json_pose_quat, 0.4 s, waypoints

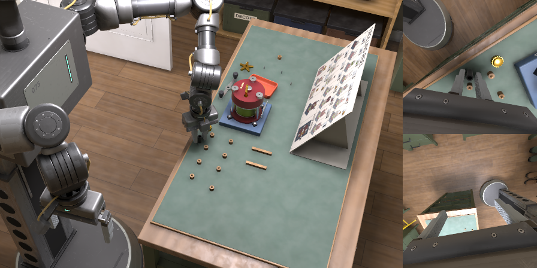R 441 -371 458, 0 0 -100, -99 -10 0, 110. L 444 287 36, 0 0 -100, 71 70 0, 24. Base. Camera 868 -813 1418, -23 61 -76, 93 37 2
{"right": {"position": [0.441, -0.371, 0.458], "rotation": [0.001, 0.743, -0.669, 0.001], "gripper": 0.110}, "left": {"position": [0.444, 0.287, 0.036], "rotation": [0.002, -0.385, -0.923, 0.000], "gripper": 0.024}, "base": [0.000, 0.000, 0.000]}

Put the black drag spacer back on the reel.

{"right": {"position": [0.440, -0.371, 0.458]}, "left": {"rotation": [0.001, -0.384, -0.923, 0.001], "gripper": 0.007}}
